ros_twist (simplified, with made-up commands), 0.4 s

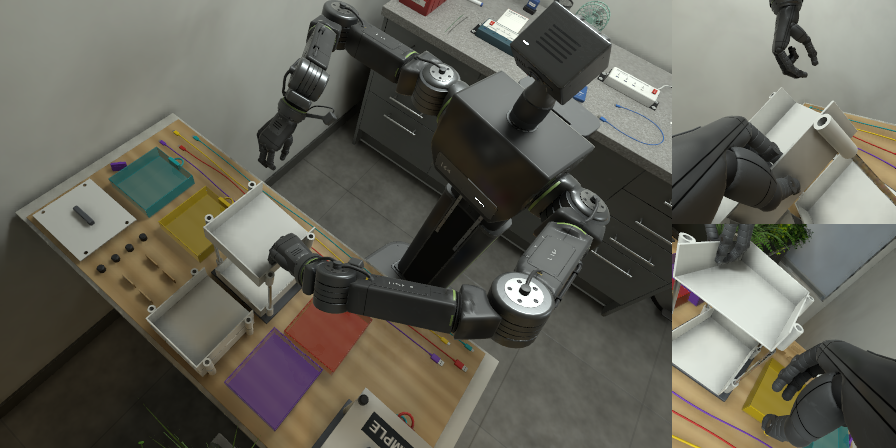R 461 -300 256, 0 -1 -100, 98 18 0, 22, tips 13 22 104, 20 56 105, 5 56 105, -8 34 56, -18 33 50. L 571 -87 240, 1 -29 -96, -3 96 -29, 0, tips 13 -33 104, 18 -43 106, 2 -41 104, -10 -40 102, -23 -40 92. Base. Camera 796 209 1010, -40 -34 -85, -79 59 14

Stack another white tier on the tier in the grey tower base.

right_twist: {linear: {x: 0.000, y: 0.000, z: 0.000}, angular: {x: 0.00, y: 0.00, z: 0.00}}
right_gripper: {position: 0.021}
right_thumb: {thumb_x: 0.000, thumb_y: 0.000, thumb_z: 0.000}
right_index: {index_x: 0.000, index_y: 0.000, index_z: 0.000}
right_middle: {middle_x: 0.000, middle_y: 0.000, middle_z: 0.000}
right_ring: {ring_x: 0.000, ring_y: 0.000, ring_z: 0.000}
right_little: {little_x: 0.000, little_y: 0.000, little_z: 0.000}
left_twist: {linear: {x: 0.002, y: -0.002, z: -0.030}, angular: {x: 0.09, y: 0.01, z: 0.00}}
left_gripper: {position: 0.000}
left_thumb: {thumb_x: -0.003, thumb_y: 0.000, thumb_z: 0.000}
left_index: {index_x: 0.000, index_y: 0.000, index_z: 0.000}
left_middle: {middle_x: 0.000, middle_y: 0.000, middle_z: 0.000}
left_ring: {ring_x: 0.000, ring_y: -0.002, ring_z: 0.003}
left_little: {little_x: 0.000, little_y: 0.000, little_z: 0.000}
cmd_vel: {linear: {x: 0.000, y: 0.000}, angular: {z: 0.000}}
